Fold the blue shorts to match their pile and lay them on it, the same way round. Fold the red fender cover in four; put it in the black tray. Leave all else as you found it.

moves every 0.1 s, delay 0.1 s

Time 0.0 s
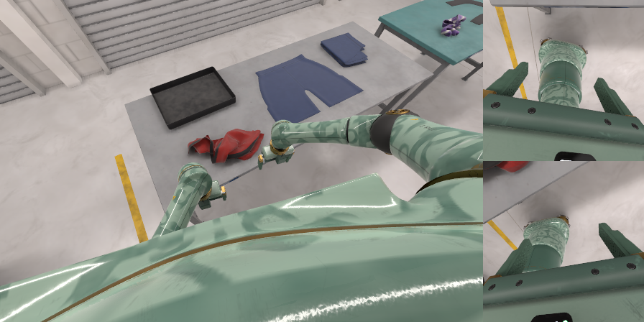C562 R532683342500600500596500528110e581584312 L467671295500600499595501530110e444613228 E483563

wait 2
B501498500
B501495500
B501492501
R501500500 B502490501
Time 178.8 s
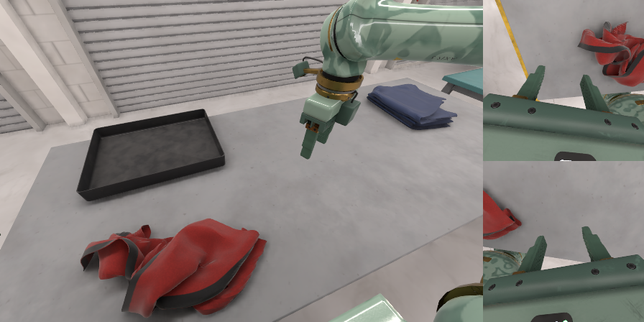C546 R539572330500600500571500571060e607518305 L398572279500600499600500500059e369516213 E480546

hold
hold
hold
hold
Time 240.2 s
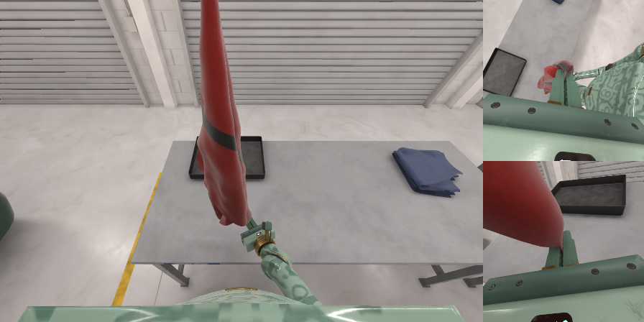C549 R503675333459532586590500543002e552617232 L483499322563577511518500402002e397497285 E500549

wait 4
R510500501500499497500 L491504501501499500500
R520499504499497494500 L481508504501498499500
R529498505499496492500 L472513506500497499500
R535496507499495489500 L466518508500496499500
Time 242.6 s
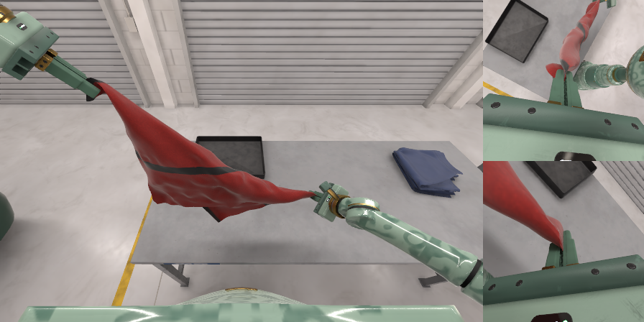C549 R564653346472567568551450570002e616590252 L425551339550585517531500405002e369528268 E500549

R519477507498495489500 L482538510498504511500
R519476507498495489500 L484539510497505511500
R518475506498495489500 L486540510497506510500
R515473505499494489500 L487540510498506511500
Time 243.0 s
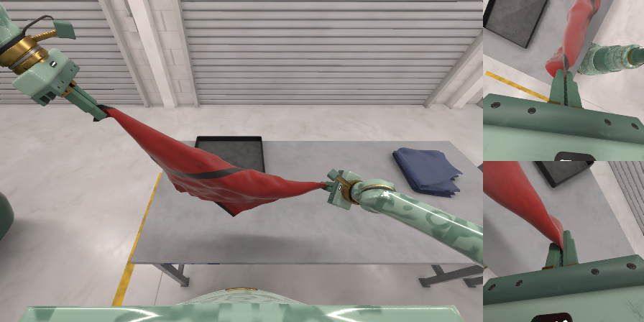C549 R573643349479574564537445575002e622580257 L417568343538592510525500403002e370532272 E500549

R512471503499494489500 L489540508499506512500e507507512
R510468501498495488500 L491541506499507512500e508506512
R509465499498495487500 L492541504499508512500
R507463498498494488500 L493541504499508512500
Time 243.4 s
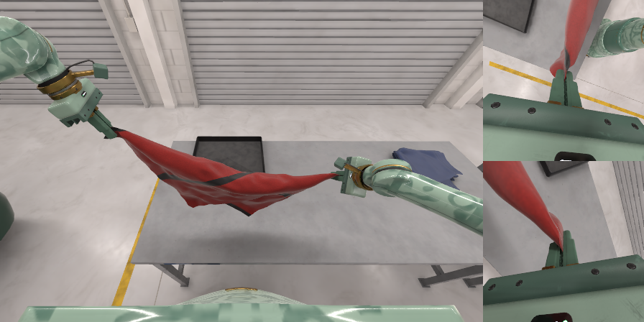C549 R579631351487578561521442579002e626571259 L412587347522597504515501401002e374536278 E500549

R506462499498495489500 L495538504499507511500
R505465499498496490500 L496534503500506510500
R503472499499496492500 L497526501500506508500
R501479499499497494500 L498518500500504506500
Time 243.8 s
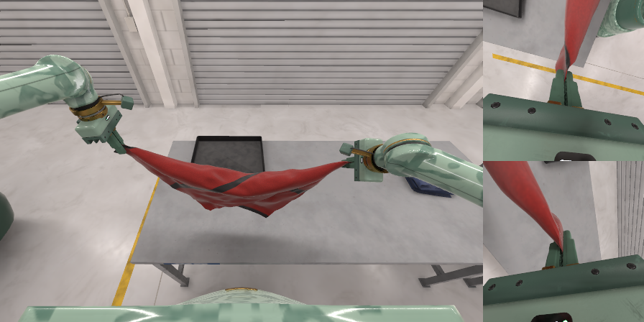C549 R582614350496581558505442581002e628564261 L410603349506600500504500400002e377541283 E500549

R501489500 L499509500500502504500
R500496500500499499500 L500502500
hold
L500499499
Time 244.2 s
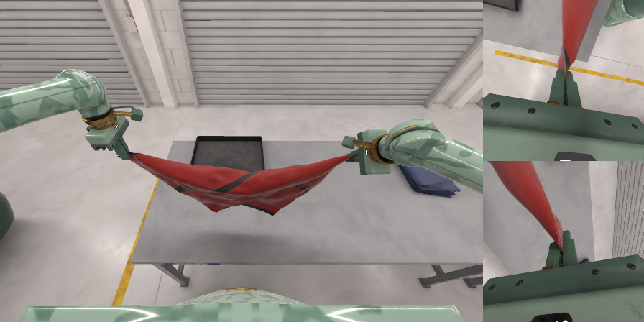C549 R582609350499582557499443582002e628563263 L409609349500600500500500400002e379543285 E500549

hold
hold
hold
hold
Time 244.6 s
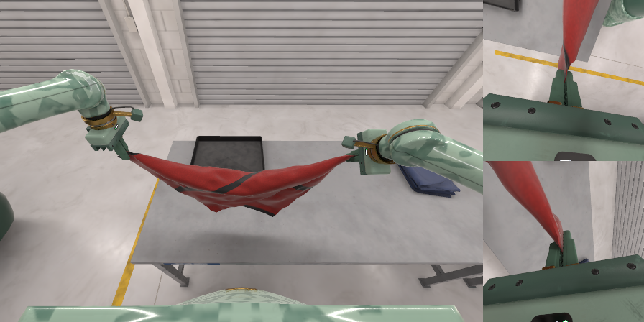C549 R582609350499582558499442582002e628563263 L409609349500600500500500400002e379543285 E500549

hold
hold
hold
hold
